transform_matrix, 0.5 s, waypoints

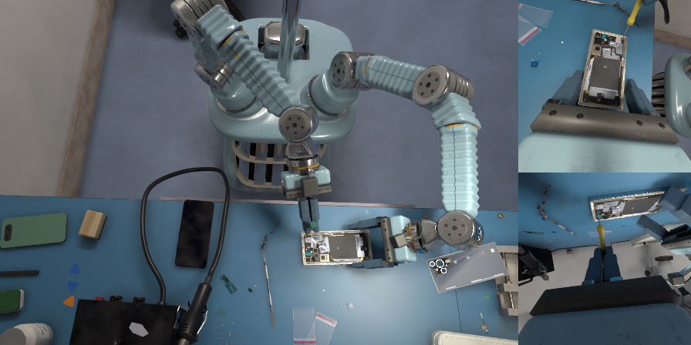R 574 39 99, 83 16 -53, -19 98 0, 8. L 601 157 23, 4 -74 -67, -100 -6 0, 77. Camera 754 -78 930, -34 0 -94, -3 100 1
right matrix: -0.517 -0.194 0.834 0.574 -0.104 0.981 0.164 0.039 -0.850 -0.002 -0.527 0.099; gripper: 0.008
left matrix: 0.040 -0.998 0.044 0.601 -0.665 -0.060 -0.745 0.157 0.746 0.000 -0.666 0.023; gripper: 0.077

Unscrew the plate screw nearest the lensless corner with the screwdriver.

right matrix: -0.470 -0.495 0.731 0.575 -0.272 0.869 0.414 0.037 -0.840 -0.004 -0.542 0.093; gripper: 0.000
left matrix: 0.039 -0.998 0.043 0.601 -0.665 -0.058 -0.744 0.157 0.745 0.001 -0.667 0.023; gripper: 0.067
